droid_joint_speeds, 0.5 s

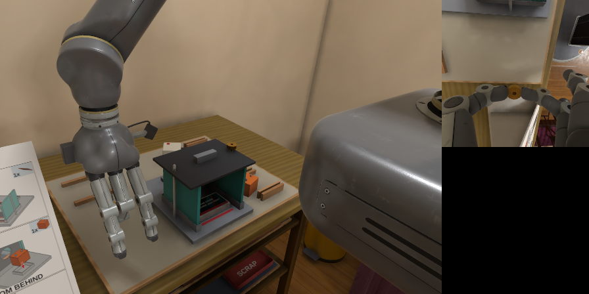R joints 6 58 40 110 -72 44 -121, 492 224 123, -3 0 -100, -100 -6 3, 19, tips 0 -24 157, 30 94 176, 0 18 159, -30 99 175. Torso joints 976. Base. Camera 19 363 504, 69 -57 -45, -61 -79 7

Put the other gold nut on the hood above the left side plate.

[0.54, -0.24, 0.14, 0.19, 0.12, 0.10, -0.91, 0.97, 0.000, 0.000, 0.000, 0.000, 0.000, 0.000, 0.000, 0.000, 0.000, 0.000, 0.000, 0.000, 0.000, 0.000, 0.000, 0.000]
